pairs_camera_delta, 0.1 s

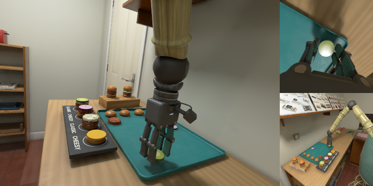R 44 160 421, -14 97 21, -76 3 -65, 48. Base. Camera 285, 14 -97 -21

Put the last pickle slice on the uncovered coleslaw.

position x=-20 y=-21 z=+9 rotation rx=+0.5 ry=-6.3 rz=-1.6 grip=-1 | base forward=+0 left=+0 turn_left=+0.0
